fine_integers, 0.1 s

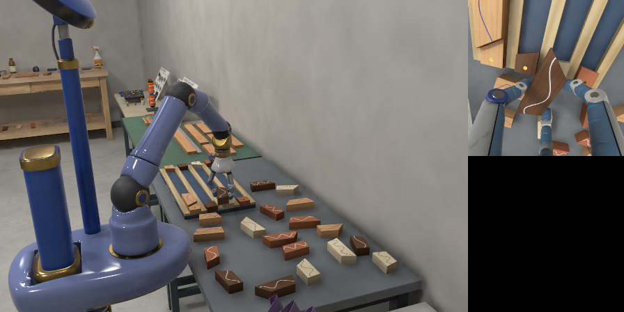R 443 333 96, 0 -1 -100, 97 -26 1, 60, tips 0 -37 151, 32 20 150, -33 20 151. Base. Camera -33 -1282 807, 29 90 -32, 95 -32 -3
44288,33253,9604,24858,19088,-20,5966,0,-3658,15123,3248,1966,15017,-3332,2015,15088,0,0,0

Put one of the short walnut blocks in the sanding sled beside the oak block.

42102,39388,9375,23513,20817,78,4486,0,-3140,15049,3030,1688,14958,-3083,1606,14999,15,-5,0
